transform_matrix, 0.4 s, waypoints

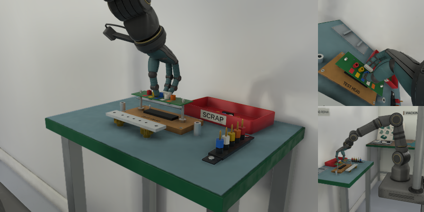R 501 84 69, 1 5 -100, 100 -7 1, 23, tips 13 21 104, 20 57 106, 6 57 105. Base. Camera 39 -319 206, 72 64 -27, 67 -74 0
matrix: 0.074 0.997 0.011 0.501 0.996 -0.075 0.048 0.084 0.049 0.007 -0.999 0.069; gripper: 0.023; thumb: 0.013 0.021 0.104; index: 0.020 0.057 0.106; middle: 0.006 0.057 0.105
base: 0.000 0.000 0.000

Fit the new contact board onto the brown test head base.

matrix: 0.075 0.997 0.014 0.501 0.996 -0.075 0.040 0.084 0.041 0.011 -0.999 0.058; gripper: 0.008; thumb: 0.013 0.029 0.103; index: 0.020 0.053 0.105; middle: 0.006 0.053 0.104
